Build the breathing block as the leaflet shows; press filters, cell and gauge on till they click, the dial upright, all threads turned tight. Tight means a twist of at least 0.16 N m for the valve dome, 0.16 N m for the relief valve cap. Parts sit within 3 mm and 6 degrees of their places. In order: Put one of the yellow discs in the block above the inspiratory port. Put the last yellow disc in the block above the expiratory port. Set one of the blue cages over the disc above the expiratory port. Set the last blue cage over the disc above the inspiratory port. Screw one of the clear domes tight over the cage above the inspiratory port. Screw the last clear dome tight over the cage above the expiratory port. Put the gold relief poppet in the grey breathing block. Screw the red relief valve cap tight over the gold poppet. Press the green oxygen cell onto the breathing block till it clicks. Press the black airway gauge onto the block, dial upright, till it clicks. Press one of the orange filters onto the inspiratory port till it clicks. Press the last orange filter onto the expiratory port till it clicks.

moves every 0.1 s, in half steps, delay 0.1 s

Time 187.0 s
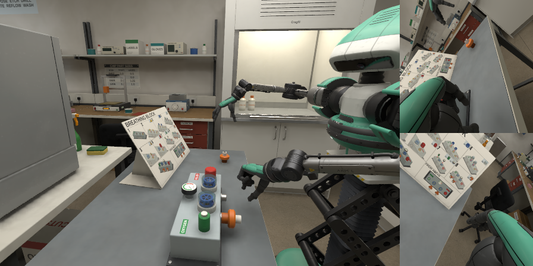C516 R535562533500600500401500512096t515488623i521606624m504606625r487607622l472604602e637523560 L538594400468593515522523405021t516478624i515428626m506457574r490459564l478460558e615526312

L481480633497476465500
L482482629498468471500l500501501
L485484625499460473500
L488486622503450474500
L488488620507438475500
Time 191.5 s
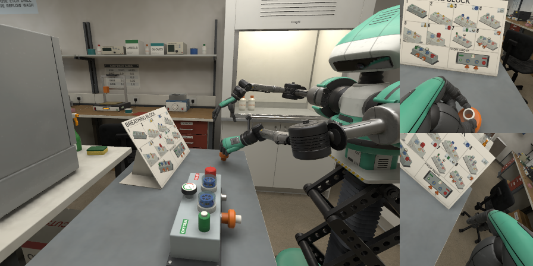C516 R534562533500600500401500512096t515488623i521606624m504606625r487607622l472604602e637523560 L529592487482572567598508518007t515470624i516439626m507456566r491459558l479459553e573543380

L521480388530520555500e554558352
L530490380515518558500t502485496m500499498r499499499l500499499e571558361
L533500376500516559500e574536376
L533506378486514558500e569506390
L533512378474512556500e565486401
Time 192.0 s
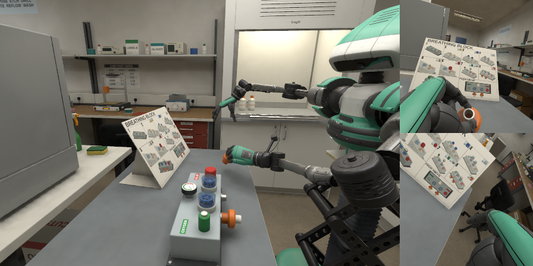C516 R534562533500600500401500512096t515488623i521606624m504606625r487607622l472604602e637523560 L534588459466549580586551506008t515470624i516439626m507455563r490458556l478458551e585553346

L530510382464512556500e565472409
L528504383458512557500e566460415
L528500389450512557500e566452424
L531498398443514558500
L528498410440516555500
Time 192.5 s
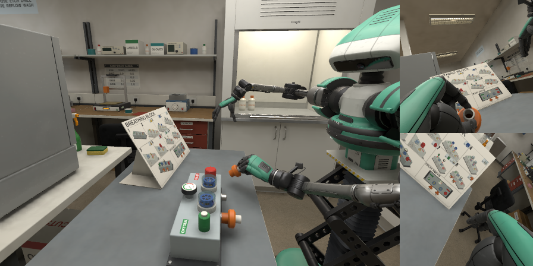C516 R534562533500600500401500512096t515488623i521606624m504606625r487607622l472604602e637523560 L541589430448554566552581474008t515470624i516440626m507455563r490458556l478458551e601546323

L526500420438518553500
L521508429435520548500
L516518432432520545500
L508526432429518541500
L500532431429516537500
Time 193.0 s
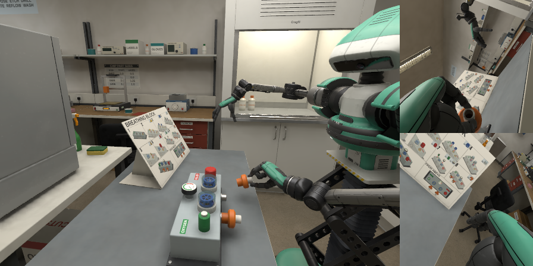C516 R535562533500600500401500512096t515488623i521606624m504606625r487607622l472604602e637523560 L546592410432559544510567426008t515470624i516440626m507455563r490458556l478458551e618535311

L489532433434512532500t503485495r500499499
L484532436443508527500
L477522451459504520500
L472512468473502513500
L476504487486500507500
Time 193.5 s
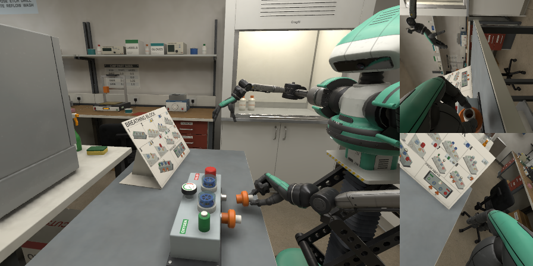C516 R535562533500600500401500512096t515488623i521606624m504606625r487607622l472604602e637523560 L542599394420557521492525404008t516470624i516439626m507455563r490457556l478458551e626531308

L489502496
hold
L502498500500500500500
hold
L500498500500502502500
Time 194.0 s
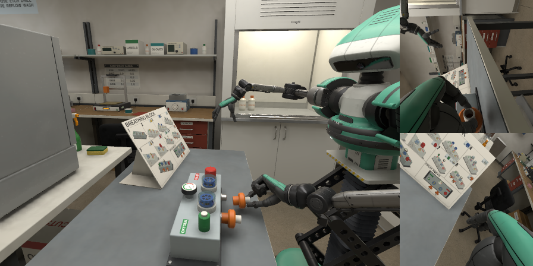C516 R535562533500600500401500512096t515488623i521606624m504606625r487607622l472604602e637523560 L540599393419556519492521403008t517470624i516439626m507455563r490457556l478458551e625532309

L496496497500506508500
L495494495501508515500
L493494496502508513500
L490498500
L487498502
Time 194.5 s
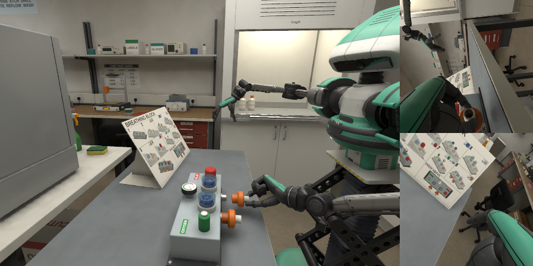C516 R534562533500600500401500512096t515488623i521606624m504606625r487607622l472604602e637523560 L538598392416549523485521403008t517470624i516439626m507455563r490457556l478458551e624532309

L487500502
L487498502
L487498502500500502500
L488498500
L490500500
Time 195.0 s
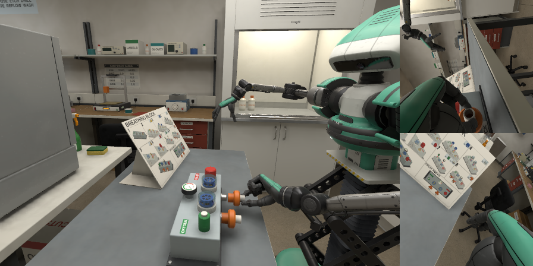C516 R534562533500600500401500512096t515488623i521606624m504606625r487607622l472604602e637523560 L535598393416549523485521403008t517470624i516439626m507455563r490457556l478458551e622532310

L488500500
L487500502
L487500502t501485496i502516494
L488500500
L490498500
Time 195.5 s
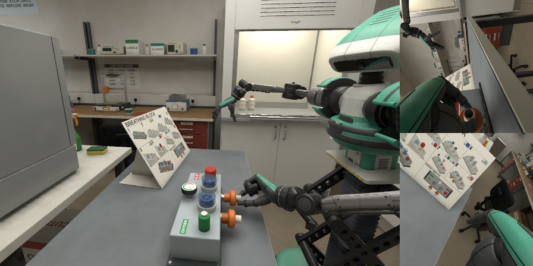C516 R534562533500600500401500512096t515488623i521606624m504606625r487607622l472604602e637523560 L532598393416549523485521403008t516470624i516440626m507455563r490457556l478458551e620533310

hold
hold
L500500500
hold
hold
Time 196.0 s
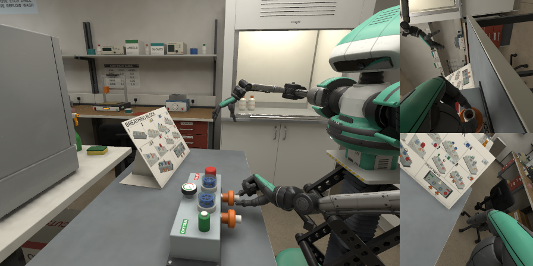C516 R534562533500600500401500512096t515488623i521606624m504606625r487607622l472604602e637523560 L531598393416549523485521403008t516471624i516440626m507455563r490457556l478458551e619533311

L496498499
L492498498
L490498500
L486498499
L482498498t499484495
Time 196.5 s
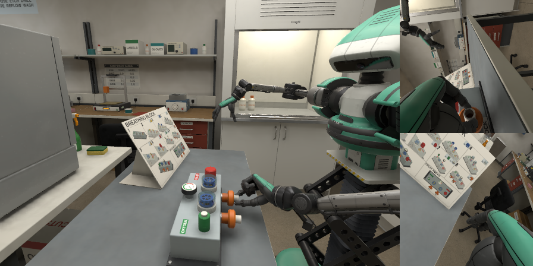C516 R535562533500600500401500512096t515488623i521606624m504606625r487607622l472604602e637523560 L530598393416549523485521403008t517471624i516440626m507455563r490457556l478458551e618533311

L480498498
L476498497
L474498499
L470498498
L466498497
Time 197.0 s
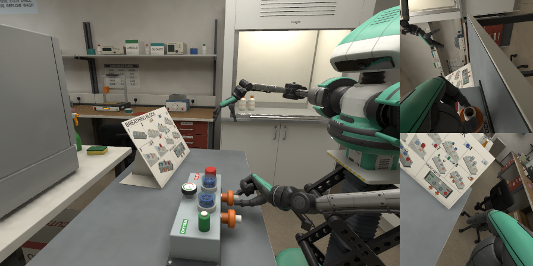C516 R535561533500600500401500512096t515488623i521606624m504606625r487607622l472604602e637523560 L529598393416549524485521403007t519469624i516439626m507455563r490457556l478458551e617533311

L494502499500500500500
L496502499
hold
hold
hold
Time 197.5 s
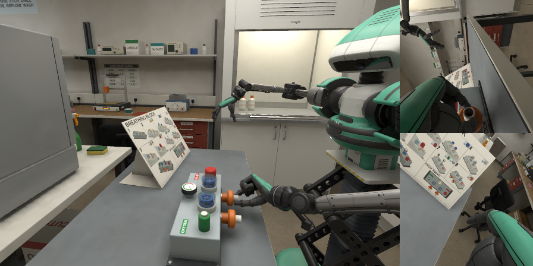C516 R534562533500600500401500512096t515488623i521606624m504606625r487607622l472604602e637523560 L529598393417550524485521403007t518469624i516439626m507455563r490457556l478458551e617533311

hold
L498498498500498502500
L505498497
L505498497
hold
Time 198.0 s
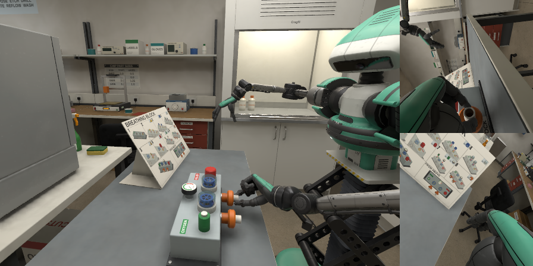C516 R534562533500600500401500512096t515488623i521606624m504606625r487607622l472604602e637523560 L530598393416549523485521403007t517469624i516439626m507455563r490457556l478458551e618533311

L502498498
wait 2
Lt500489497i502513496
L500500498t500496499i501505499
Lt500501500i500499500
L502498498t500501500i500499500
L504496499t500502500i500499500
L509494498t500503500i500499499
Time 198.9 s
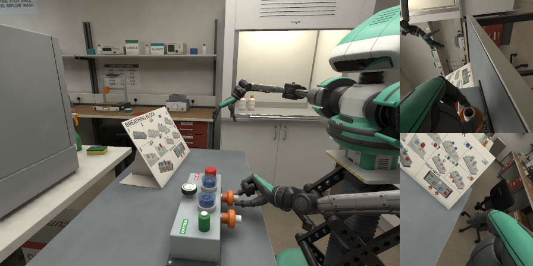C516 R535562533500600500401500512096t515488623i521606624m504606625r487607622l472604602e637523560 L530598393416549523486521403010t517471624i516436626m507455563r490457556l478458551e618533311

L522488494t500506500i500494499m500500502r500501501l500501501
L537480489t499505500i499493499m500501506r500501502l500500503
L554468486t498502501r500501505l500501503
L562462484i499499500m499500506r500501504l501502506
L560464484t499500500i500501500m499500506r500501506
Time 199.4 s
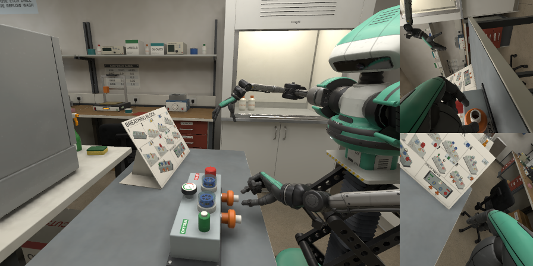C516 R534562533500600500401500512096t515488623i521606624m504606625r487607622l472604602e637523560 L537594391416549523486520403018t516476624i515429625m507456568r490458558l478459553e626531308

L554468486r500501505l500500503
L545474491m500500502r500501504l500500502
L534480493m500500501r500500502
L519488496m500500501r500500501
Ll501500501
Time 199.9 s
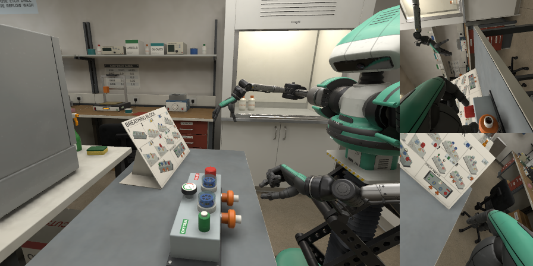C516 R535562533500600500401500512096t515488623i521606624m504606625r487607622l472604602e637523560 L549587388416549523486520403018t515476624i515430625m506457573r490460565l478461559e641526306

hold
hold
hold
hold
hold
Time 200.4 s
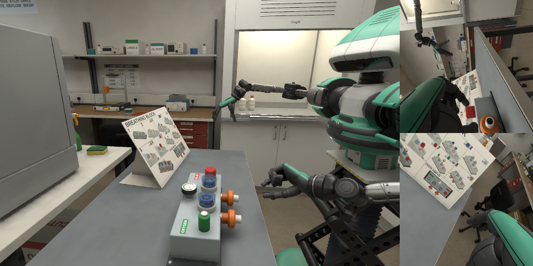C516 R534562533500600500401500512096t515488623i521606624m504606625r487607622l472604602e637523560 L550586387416549523486520403018t515476624i515430625m506457574r490460566l479461560e642526306

hold
hold
hold
hold
hold
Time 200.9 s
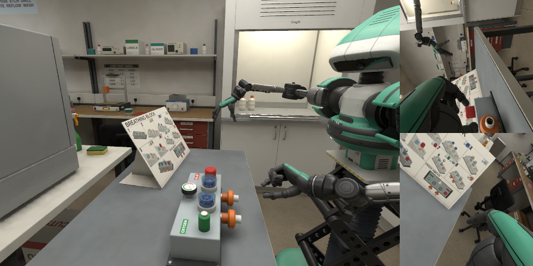C516 R534562533500600500401500512096t515488623i521606624m504606625r487607622l472604602e637523560 L550586387416549523486520403018t515476624i515430625m506457574r490460566l479461560e642526306

done
